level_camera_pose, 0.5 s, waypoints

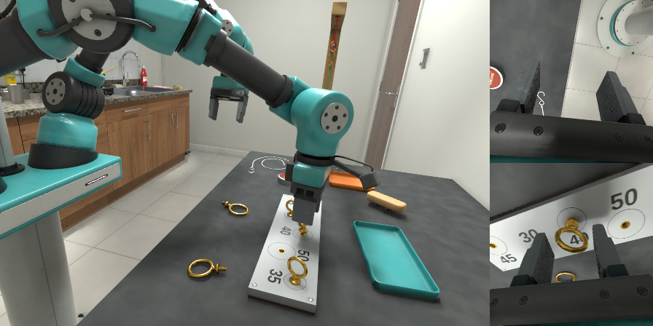R 137 256 481, -1 100 0, -43 0 -90, 47. L -44 130 767, -10 92 -37, -96 0 27, 67. Camera 331, 2 33 95, 100 -6 0
R534564370499600500457500410047 L489533442490592463404500527067

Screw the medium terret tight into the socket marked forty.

R534564370499600500558501418047
